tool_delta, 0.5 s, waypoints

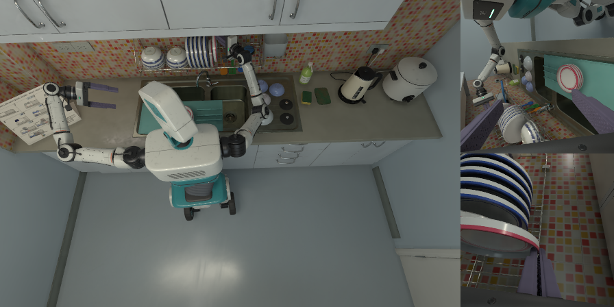R -95 900 1117, -60 11 79, 2 -99 16, 3. L -629 952 722, 84 50 18, -49 86 -11, 128. Base. Camera 1350, -2 92 39, 100 2 0

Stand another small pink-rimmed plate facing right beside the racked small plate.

R470462536521498517497 L500500500 B500500500
